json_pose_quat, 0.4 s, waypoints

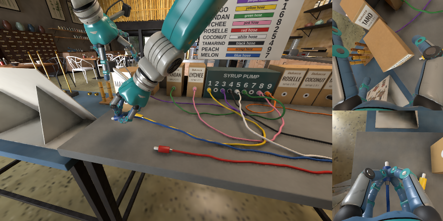R 500 76 69, 21 61 -76, 48 -74 -46, 7, tips 0 -5 121, 5 0 121, 0 15 121, -18 0 122. L 636 76 217, 59 -26 -76, -40 -92 0, 112, tips 0 63 123, 96 0 109, 0 -63 123, -96 0 109. Base. Head -9 28. Camera 167 -14 245, 88 -14 -46, -15 -99 0
{"right": {"position": [0.500, 0.076, 0.069], "rotation": [0.293, -0.916, -0.206, -0.182], "gripper": 0.007, "thumb": [0.000, -0.005, 0.121], "index": [0.005, 0.000, 0.121], "middle": [0.000, 0.015, 0.121], "ring": [-0.018, 0.000, 0.122]}, "left": {"position": [0.636, 0.076, 0.217], "rotation": [0.071, 0.919, -0.194, 0.336], "gripper": 0.112, "thumb": [0.000, 0.063, 0.123], "index": [0.096, 0.000, 0.109], "middle": [0.000, -0.063, 0.123], "ring": [-0.096, 0.000, 0.109]}, "base": [0.000, 0.000, 0.000], "head": [-0.154, 0.481]}

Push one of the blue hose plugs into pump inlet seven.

{"right": {"position": [0.497, 0.071, 0.082], "rotation": [0.292, -0.917, -0.190, -0.192], "gripper": 0.000, "thumb": [0.000, 0.013, 0.108], "index": [-0.020, 0.000, 0.100], "middle": [0.000, -0.011, 0.104], "ring": [0.011, 0.000, 0.102]}, "left": {"thumb": [0.000, 0.062, 0.123], "index": [0.095, 0.000, 0.109]}, "head": [-0.152, 0.481]}
